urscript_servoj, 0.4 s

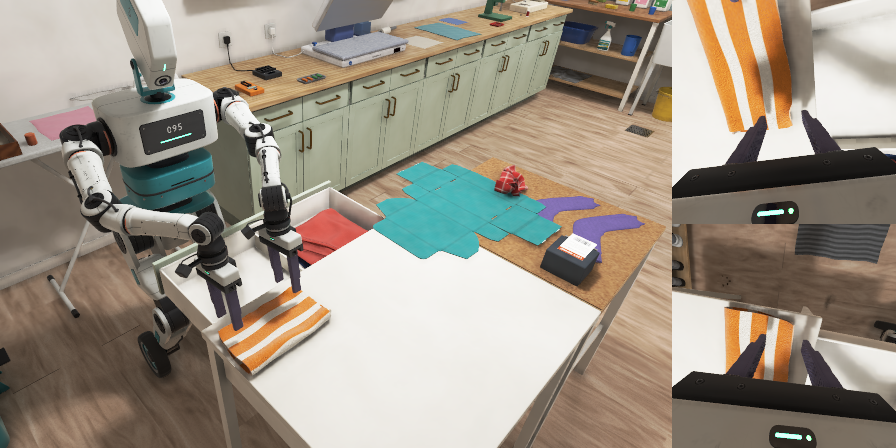R joints 80 15 -67 48 -116 89 117, 665 -171 209, 17 0 -98, -98 -4 -17, 66. L joints 91 -10 -99 24 93 -79 -54, 657 21 208, 17 1 -99, -98 -3 -17, 65. Torso joints 322. Base. Camera 1423 -549 1099, -58 56 -59, 68 73 3
servoj([1.3912, 0.2572, -1.1665, 0.8344, -2.0274, 1.5568, 2.0449]) # right
rq_move(124) # right
servoj([1.5829, -0.1757, -1.7327, 0.4117, 1.6256, -1.3764, -0.9458]) # left
rq_move(126) # left
set_torso([0.322])
set_base([0.000, 0.000, 0.0000])

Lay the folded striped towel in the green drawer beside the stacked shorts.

servoj([1.3504, 0.2732, -1.1720, 0.8595, -2.0405, 1.5095, 2.0616]) # right
rq_move(133) # right
servoj([1.5512, -0.1475, -1.7423, 0.4729, 1.5944, -1.3240, -0.9046]) # left
rq_move(132) # left
set_base([0.000, 0.000, -0.0002])
